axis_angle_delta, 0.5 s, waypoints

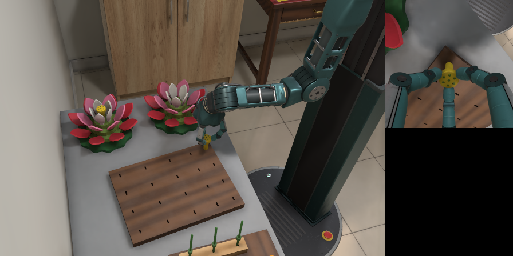R 365 -157 86, 0 0 -100, 6 100 0, 25, tips 0 -21 152, 18 10 152, -18 11 152. Base. Camera 913 504 1057, -40 -55 -74, -83 56 3

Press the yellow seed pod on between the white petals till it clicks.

position: -0.1 -0.9 4.2; gripper: 1.1; thumb: 0.0 0.9 -0.3; index: -1.2 -0.7 -0.6; middle: 1.3 -0.7 -0.6
base: 0.0 0.0 0.0
